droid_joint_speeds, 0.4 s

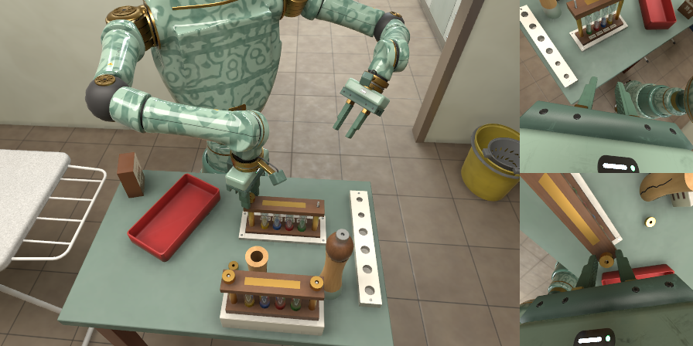R joints 97 23 -97 79 -119 102 -13, 533 -119 136, 0 0 -100, 60 -80 1, 33. L joints 59 57 -50 111 -108 83 -54, 461 182 173, 16 -62 -77, -97 -26 0, 33. Torso joints 402. Base. Camera 1024 -295 808, -61 25 -75, 41 91 -3

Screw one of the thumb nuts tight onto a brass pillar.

[0.13, -0.01, -0.21, 0.01, 0.23, -0.19, -1.99, 0.70, 0.00, 0.00, 0.00, 0.00, 0.00, 0.00, 0.00, 0.70, 0.000, 0.000, 0.000, 0.000]
